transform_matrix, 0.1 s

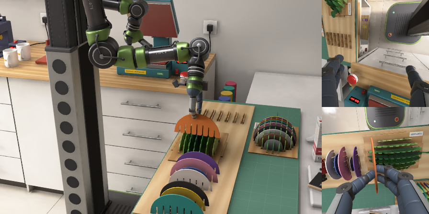R 457 -183 199, 0 4 -100, 0 100 4, 0, tips 0 -7 144, 12 8 146, -12 7 146. L 110 222 260, 31 0 -95, -95 0 -31, 126, tips 0 75 145, 12 -74 147, -12 -74 147. Base. Camera 768 -1591 859, -27 87 -40, 96 29 -2
right matrix: -1.000 -0.003 -0.001 0.457 -0.003 0.999 0.040 -0.183 0.001 0.040 -0.999 0.199; gripper: 0.000; thumb: 0.000 -0.007 0.144; index: 0.012 0.008 0.146; middle: -0.012 0.007 0.146
left matrix: 0.000 -0.951 0.308 0.110 -1.000 0.000 0.001 0.222 0.000 -0.308 -0.951 0.260; gripper: 0.126; thumb: 0.000 0.075 0.145; index: 0.012 -0.074 0.147; middle: -0.012 -0.074 0.147
base: 0.000 0.000 0.000

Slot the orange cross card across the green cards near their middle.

right matrix: -1.000 -0.003 -0.003 0.451 -0.003 0.998 0.066 -0.110 0.002 0.066 -0.998 0.200; thumb: 0.000 0.010 0.136; index: 0.012 -0.006 0.139; middle: -0.012 -0.007 0.139
left matrix: 0.000 -0.951 0.308 0.110 -1.000 0.000 -0.001 0.222 0.001 -0.308 -0.951 0.260
